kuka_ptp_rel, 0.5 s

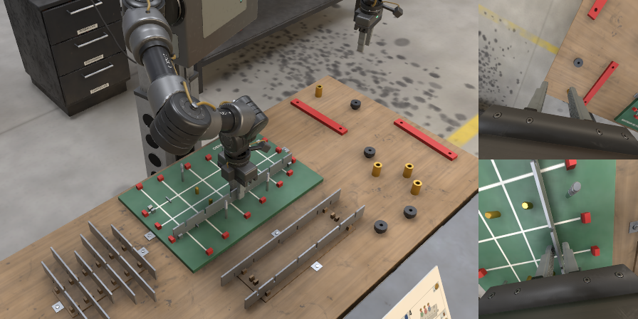R joints 82 42 -118 124 -64 -24 93, 363 -279 39, 0 0 -100, 97 -24 0, 18. L joints -51 134 28 125 -50 5 -24, 418 381 201, 0 -1 -100, 0 -100 1, 40. Torso joints 835. Base. Camera 948 -1146 1124, -41 61 -68, 83 56 1

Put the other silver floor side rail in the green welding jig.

R: PTP_REL {A1 4.85, A2 0.04, A3 -0.37, A4 3.93, A5 -1.97, A6 2.93, A7 4.03}
L: PTP_REL {A1 0.16, A2 -0.10, A3 -0.04, A4 0.07, A5 -0.06, A6 0.05, A7 -0.04}
